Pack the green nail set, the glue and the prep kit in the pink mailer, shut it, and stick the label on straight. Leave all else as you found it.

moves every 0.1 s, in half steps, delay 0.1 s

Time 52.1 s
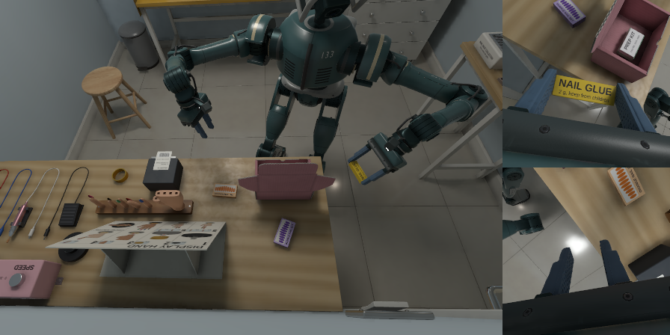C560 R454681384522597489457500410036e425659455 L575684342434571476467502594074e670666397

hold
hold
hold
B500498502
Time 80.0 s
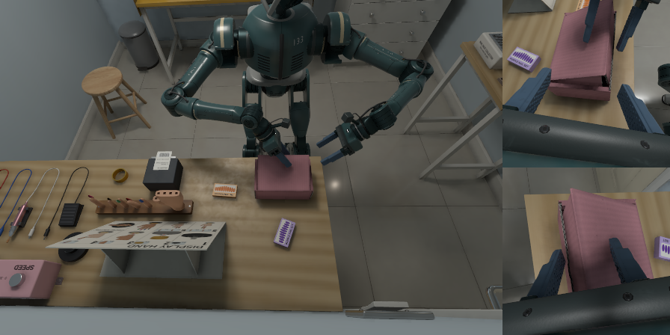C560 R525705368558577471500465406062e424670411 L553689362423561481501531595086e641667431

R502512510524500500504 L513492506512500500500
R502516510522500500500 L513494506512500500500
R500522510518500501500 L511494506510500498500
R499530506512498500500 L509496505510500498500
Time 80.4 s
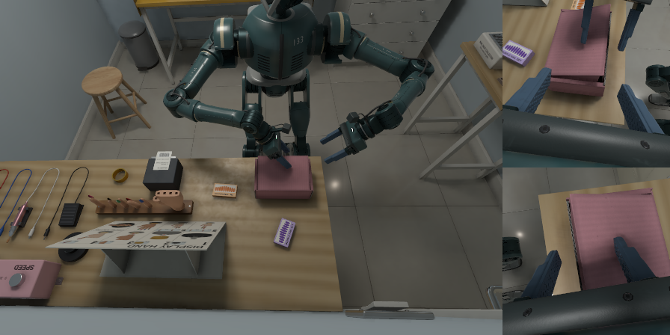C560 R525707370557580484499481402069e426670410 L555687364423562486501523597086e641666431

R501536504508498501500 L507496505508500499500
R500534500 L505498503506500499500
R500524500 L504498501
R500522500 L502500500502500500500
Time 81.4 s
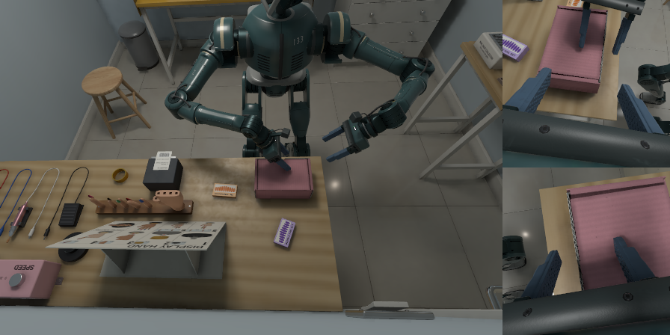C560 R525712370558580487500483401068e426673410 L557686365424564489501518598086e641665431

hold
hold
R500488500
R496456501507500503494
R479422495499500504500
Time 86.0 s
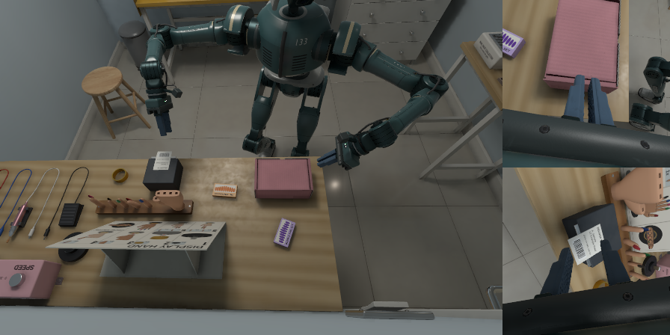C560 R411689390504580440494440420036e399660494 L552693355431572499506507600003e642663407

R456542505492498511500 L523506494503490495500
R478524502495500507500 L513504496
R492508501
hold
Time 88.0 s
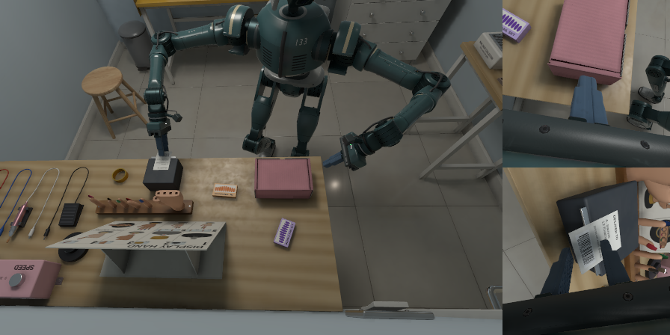C560 R404711381500577436499436423031e400666492 L556694354433574497501505600000e644662409

R500492500
R500490500500502500487
R500490502
R500488502
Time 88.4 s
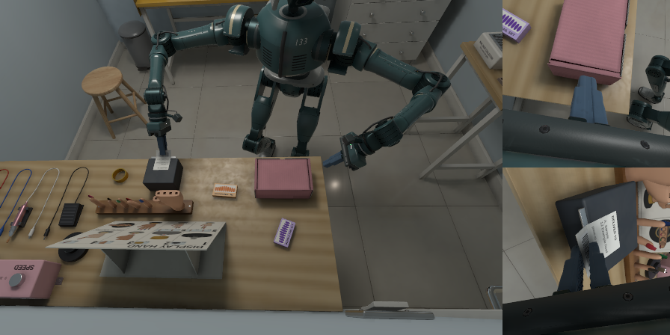C560 R404709381499577436499436423005e400666491 L556694354433574497501505600000e644662409

R500492502
hold
hold
R500500500500498500495
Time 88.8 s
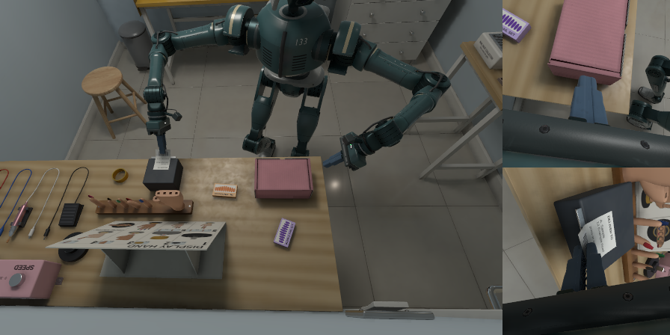C560 R404708381499577436499436423004e400665491 L556694354433574497501505600000e644662409

hold
hold
hold
hold
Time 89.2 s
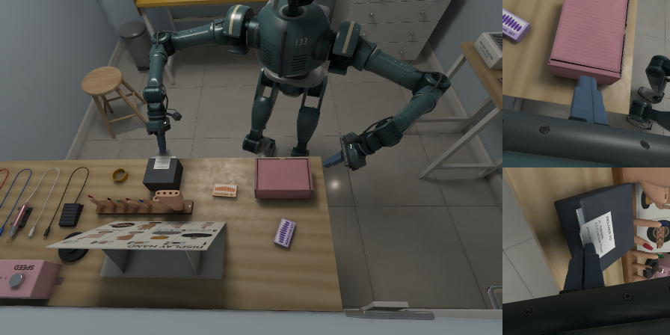C560 R404708381500577436499436423000e400665491 L556694354433574497501505600000e644662409

hold
R499476520
R499450543
R499428559
R502424562
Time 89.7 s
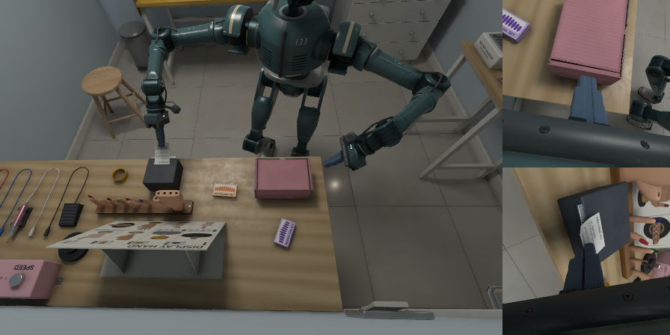C560 R404701387500577436499436423000e399664496 L556694354433574497501505600000e644662409

R501432557500500500500
R501446544
R500472524
R501490508
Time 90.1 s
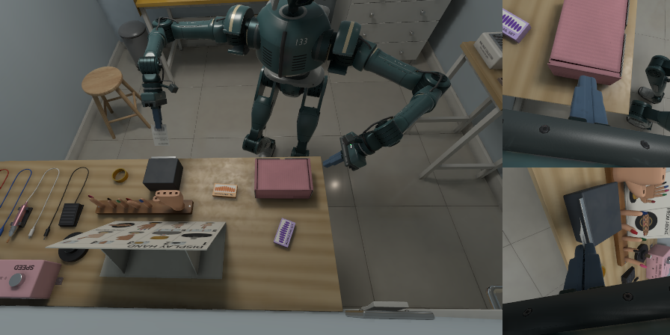C560 R404688398499576436499436424000e400660506 L556694354433574497501505600000e644662409

hold
hold
R531500489
R565502477
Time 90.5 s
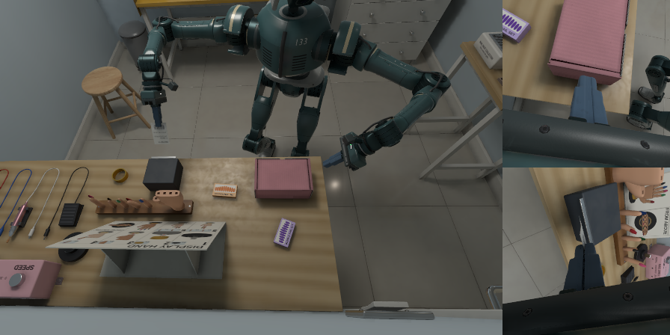C560 R405688398499577436499436423000e400660507 L556694354433574497501505600000e644662409

R592502467
R602502465e498498439
R605500463e501496429
R607500462e506498422
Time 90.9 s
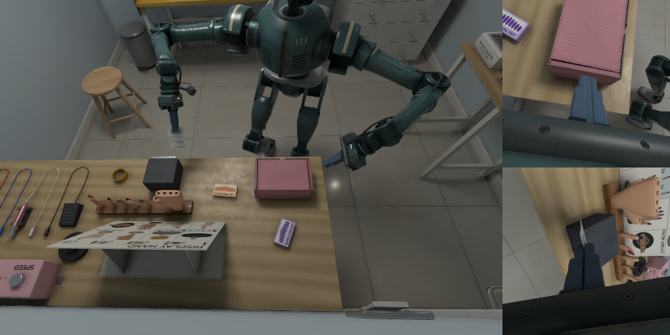C560 R424688392499577436499436423000e399660498 L556694354433574497501505600000e644662409

R607502462e509500418
R608500464
R608500464
R607500462
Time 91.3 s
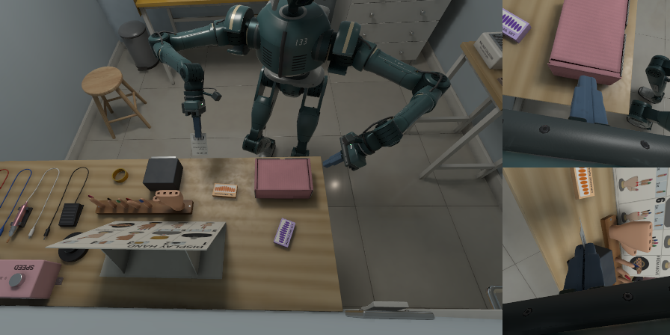C560 R446688384499577436499436423000e401660480 L556694354433574497501505600000e644662409

R607500462
R607502462
R608502464
R608502464500498498500
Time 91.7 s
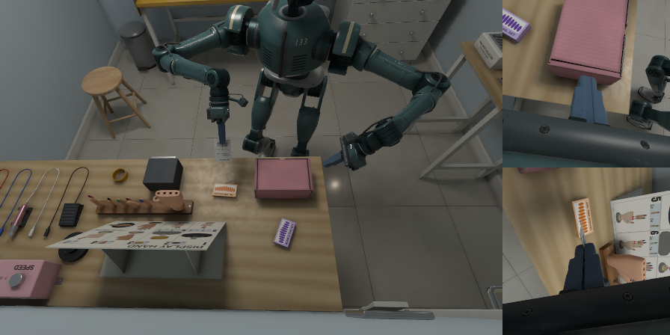C560 R469689376499577436500436423000e410660459 L556694354433574497501505600000e644662409

R606500465e570486418
R606500465e573488423
R607500462
R608502464
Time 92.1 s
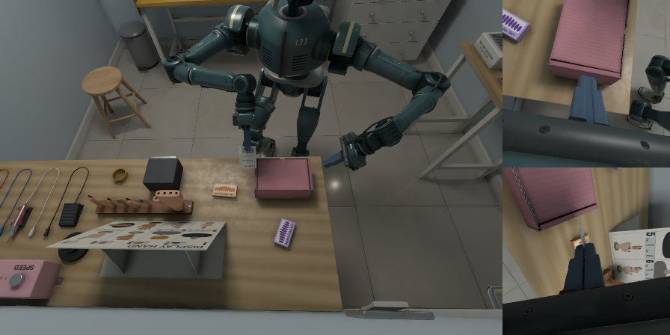C560 R491689368500577436500436423000e424658442 L556694354433574497501505600000e644662409

R606502465
R604500465
R590500469
R569500477
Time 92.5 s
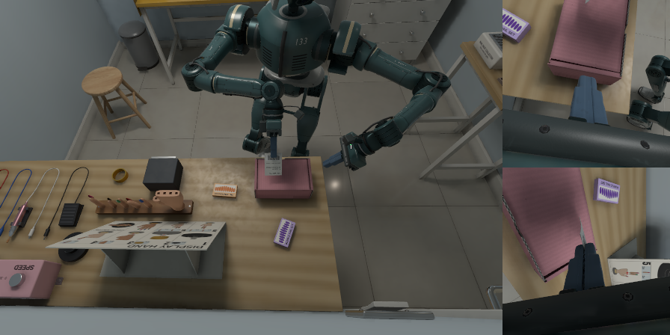C560 R513689361500577436500436423000e444657428 L556694354433574497501505600000e644662409

R539498488
R513498496
hold
hold
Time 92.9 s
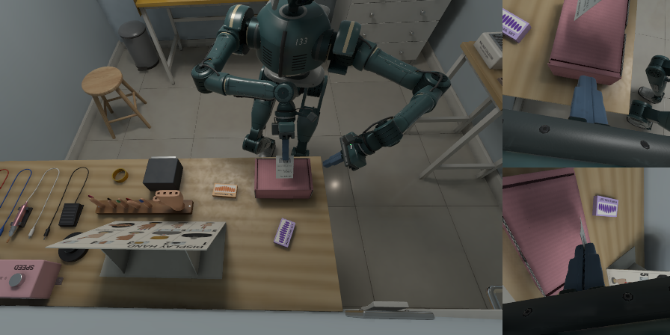C560 R520689358500577436500436423000e453656425 L556694354433574497501505600000e644662409

R497520494 L477504494
R496538490500502500500 L451510486
R496548490 L428516479
R500542498 L419518475
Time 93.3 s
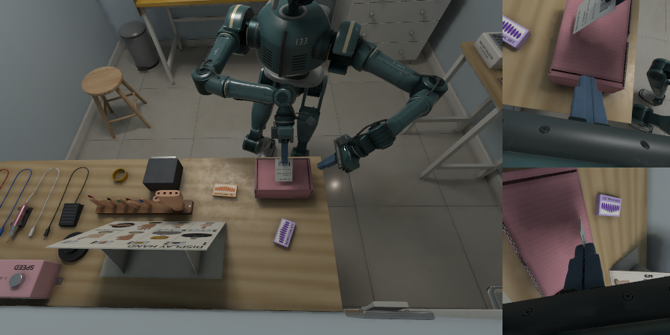C560 R520694357499577436499436423000e453658425 L549695352433574497501505600000e641663406

R499536508 L413518476
R498530514 L413520476e438506453
R501530518 L416524481e436506458
R501530516 L419530487e439506463
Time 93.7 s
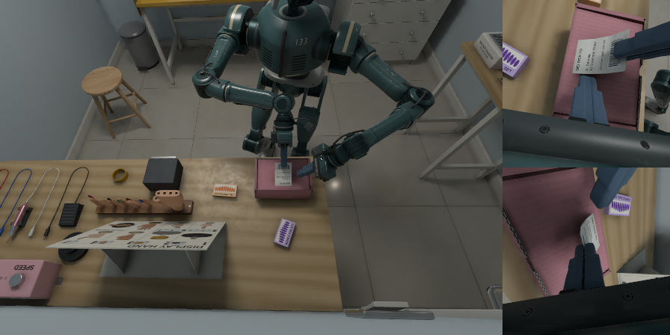C560 R520701359499577436499436423000e452662425 L531700347433574497501504600000e628665395

R500532510 L432530493e449512474
R499530506 L451524496e465508483
R501518504 L473512498e483504493
L492504499498500500500
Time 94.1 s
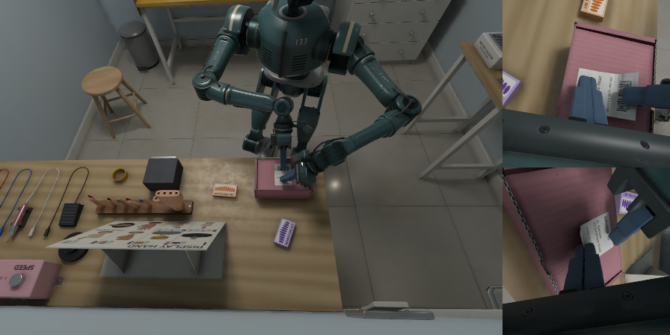C560 R520708361499577436499436423000e451665426 L518705345433574497501505600000e617667389

L500500500
hold
hold
R500500500
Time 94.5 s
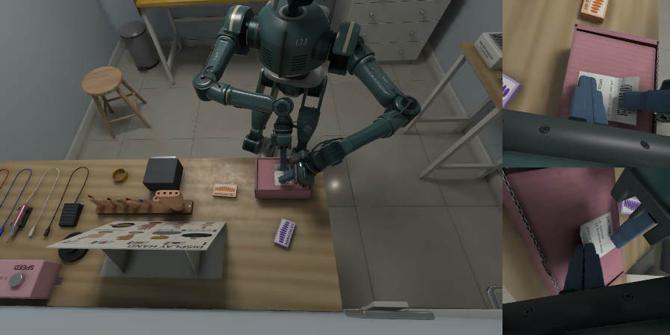C560 R520708361499577436499436423000e451666426 L518705345433574497501505600000e616667389

hold
L502500500
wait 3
L500502500
L500506500
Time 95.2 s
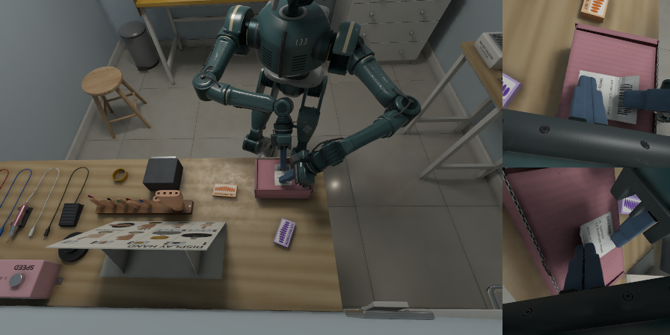C560 R520708361499577436499436423000e451666426 L518705345433574497501505600000e616667389

L500510500
L500510500
L500510500
L500510500
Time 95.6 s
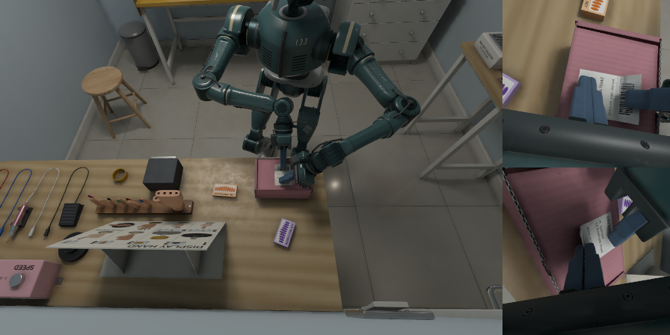C560 R520708361499577436499436423000e451666426 L518707345433574497501505600000e616668389

L500512500
L500514500
L500500500500500500500
hold
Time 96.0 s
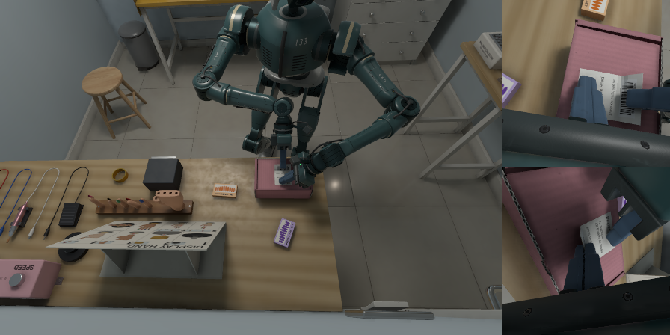C560 R520708361499577436499436423000e451666426 L518708345433574496501506600000e617668389

hold
hold
hold
hold
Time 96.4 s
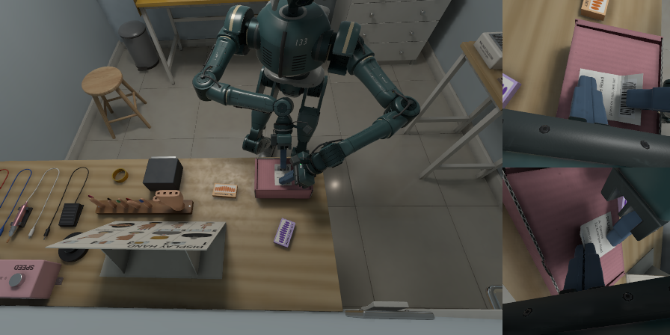C560 R520708361499577436499436423000e451666426 L518708345433574496501506600000e617668389

L500494514502500498500
L500490526
L501494532
L501504530
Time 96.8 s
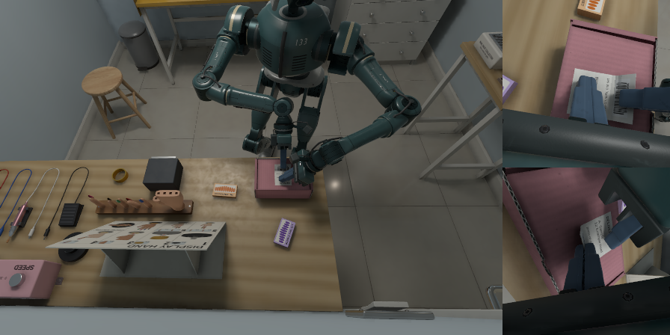C560 R520708361499577436499436423000e451666426 L518706348433575497501505600000e617668389

L501512518
L499518506
hold
R500500500500500500512 L500512500
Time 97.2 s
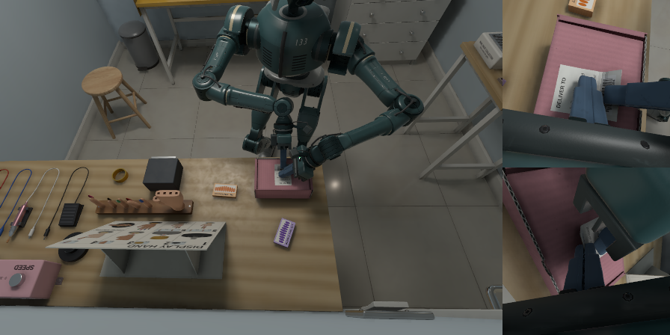C560 R520708361499577436499436423000e451666426 L518708352433574497501505600000e619668390

hold
hold
hold
R500498502
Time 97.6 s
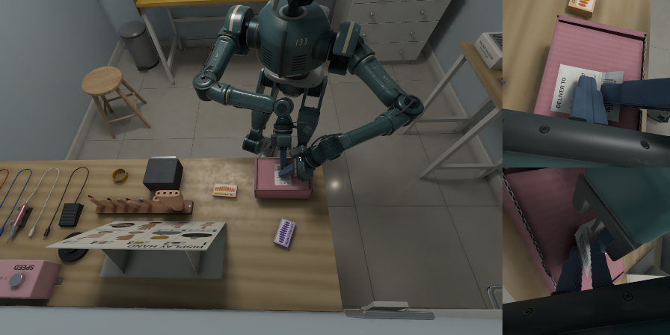C560 R520708361499577436499436423012e451666426 L518708352433574497501505600000e620668390

R499494508
R499490516
R499488520
R499488520
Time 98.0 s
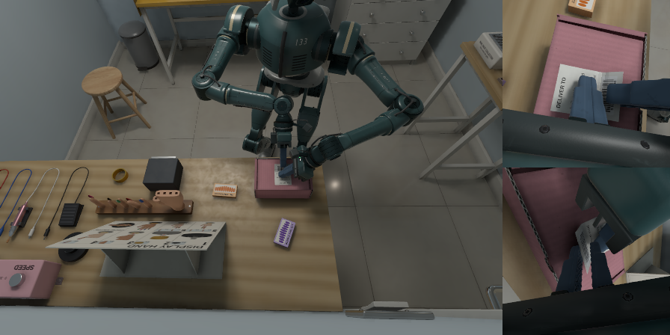C560 R520707363499577436499436423012e450665426 L518708352433574497501505600000e620668390

R486486516500498500500
R473484510500496500500
R462482504500492500500
R458482501500490500512 L500508502
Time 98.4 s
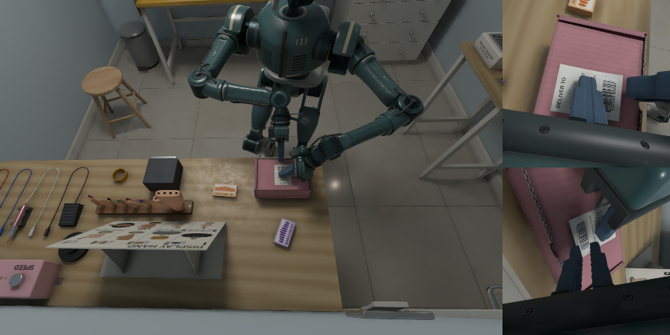C560 R517704367500576436500436424012e446664427 L518708352433574497501505600000e620668390

R455480497500486500500 L500498510
R454476493500478500523 L502490522
R448470490500472500500 L501490532
R442468489500468500517 L501498534
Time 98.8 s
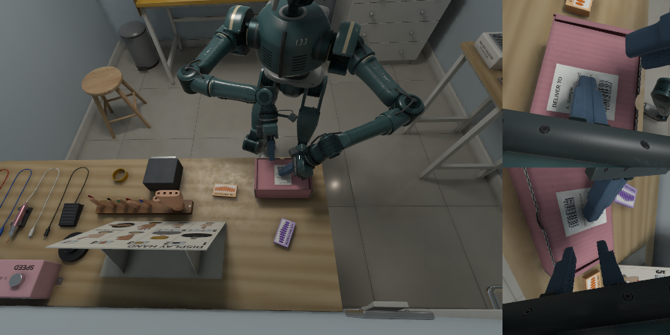C560 R508699366507576436509436424033e436662433 L518707354433575497501505600000e620668391

R448472490500470500500 L500512524
R458478491500476500500 L500518510
R477488496 L500514502
hold
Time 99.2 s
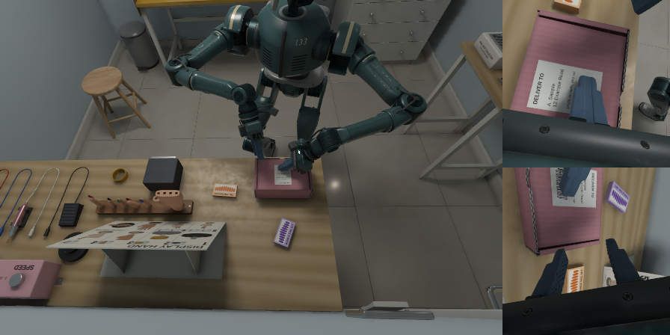C560 R497693364521576439524435428050e425660441 L518708359433574497501505600000e622668392

hold
hold
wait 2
R500502498
hold
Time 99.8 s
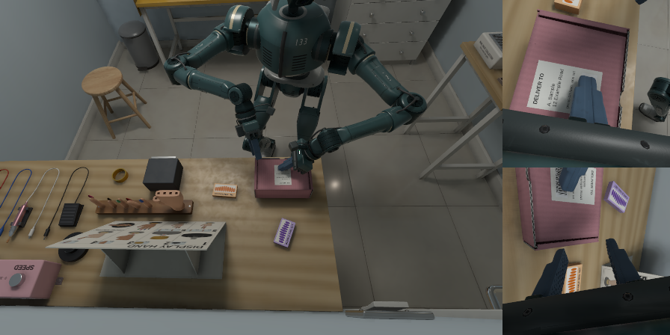C560 R496693364521576439525435428050e424660441 L518708359433574497501505600000e622668392

R500502498
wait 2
R495496497500496500500 L506480499
R491490495500492500500 L516454501502498498515
R485484494500490500500 L545440503500498500500
R483482493500490500500 L576450508500500500526
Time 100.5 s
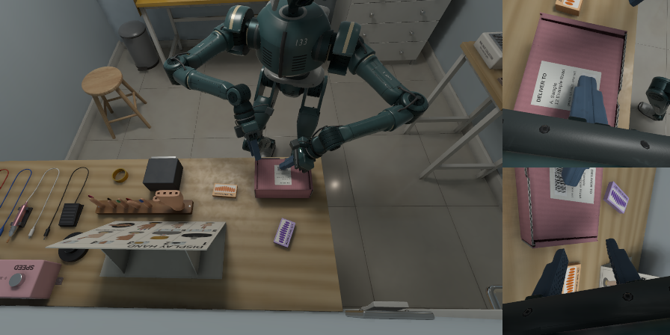C560 R495692364523576440527436428050e424660442 L519704359433575497501505600002e624666392

R480482491500488500500 L595456509
R478480491500488500500 L595460509500500500522
R481480493500488500500 L595460509
R485482494500490500500 L593462509500502500513
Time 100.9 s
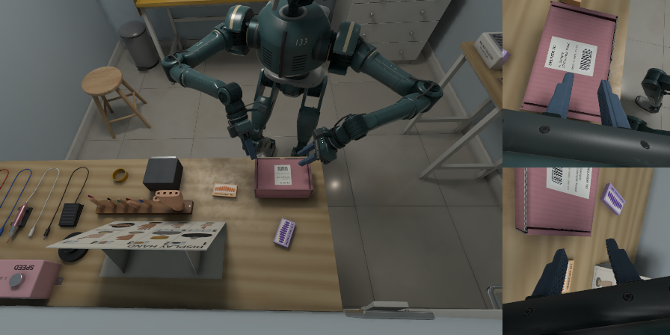C560 R491688362528576442533436431050e422659444 L537694361433574496500505600037e637663402

R487488496500492500500 L581468509
R489492496500494500500 L562476506502500500500
R493496497 L533486503
L512496500
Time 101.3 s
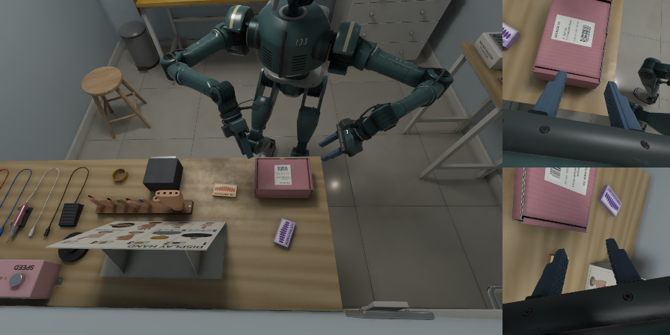C560 R489685361532576444537436433050e421658445 L554687363433574497500505600050e647660412

hold
hold
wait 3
L498502500
hold
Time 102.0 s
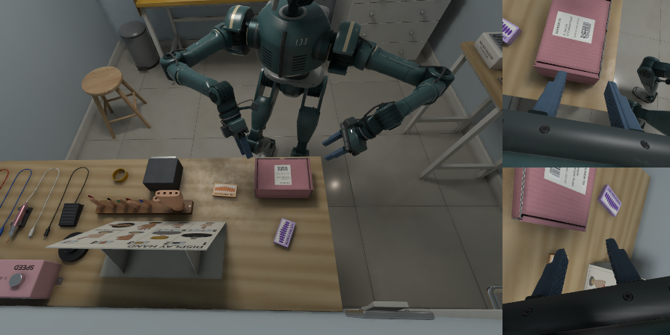C560 R488685361532576444537436433050e421658445 L556686363433574497500505600050e647660413

hold
hold
hold
hold
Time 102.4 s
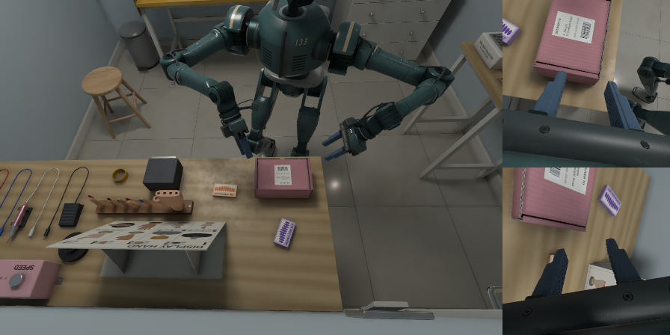C560 R488685361532576444537436433050e421658445 L555687363433574497500505600050e647660413

hold
hold
hold
hold
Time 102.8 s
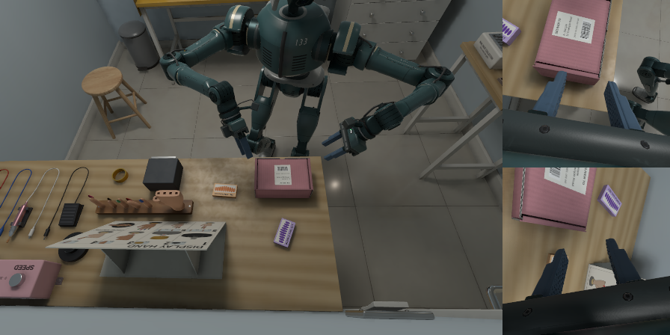C560 R488685361532576444537436433050e421658445 L555687363433574497500505600050e647660413

done
